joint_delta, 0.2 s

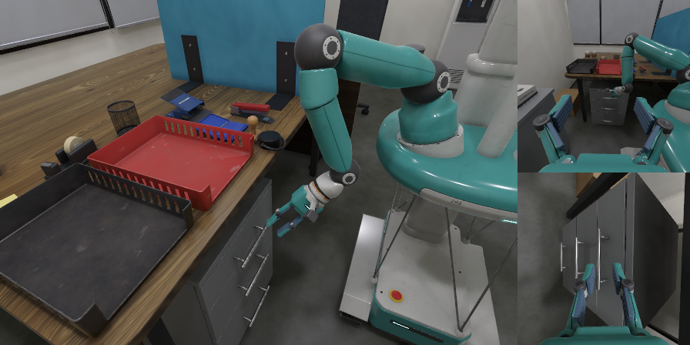R joints 36 51 134 25 -69 103, 391 -462 608, 41 -60 -69, 5 -74 67, 30. L joints 13 21 119 68 77 37, 428 77 979, 7 -100 -7, -100 -6 -3, 96. Torso joints 407. Camera 863 -265 1184, -71 -37 -61, -43 90 -4

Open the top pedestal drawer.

R529583444490443511500 L500500500500501500500
